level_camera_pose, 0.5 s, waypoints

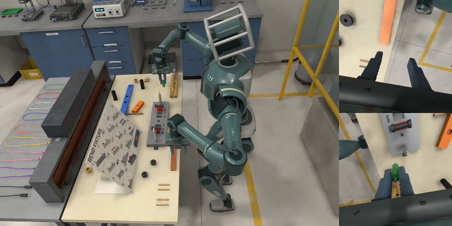R -119 899 1283, 1 100 1, -100 1 7, 15. L -38 968 769, 0 100 -1, 100 0 -3, 50. Base. Camera 1099, -6 67 74, 100 9 0
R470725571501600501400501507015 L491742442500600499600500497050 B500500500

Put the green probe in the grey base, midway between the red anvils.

R461727536500600501400500506000 L490742442
